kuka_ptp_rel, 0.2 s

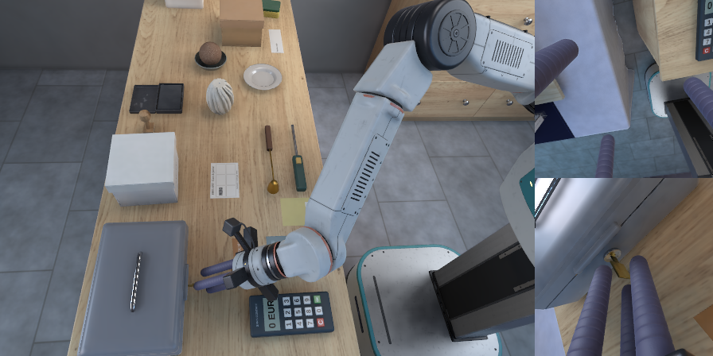R joints 113 -1 44 82 -107 -55 122, 798 57 903, 78 0 -62, 0 -100 0, 23. L joints 155 8 -4 87 17 -79 17, 629 335 1103, 0 0 -100, 0 -100 0, 116. Torso joints 693. Camera 743 262 1592, -10 -54 -83, -99 7 8

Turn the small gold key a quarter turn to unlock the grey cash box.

R: PTP_REL {A1 -1.14, A2 -0.49, A3 -0.36, A4 -1.97, A5 -0.20, A6 0.91, A7 -0.92}
L: PTP_REL {A1 0.04, A2 0.00, A3 -0.01, A4 0.05, A5 -0.01, A6 0.02, A7 -0.01}
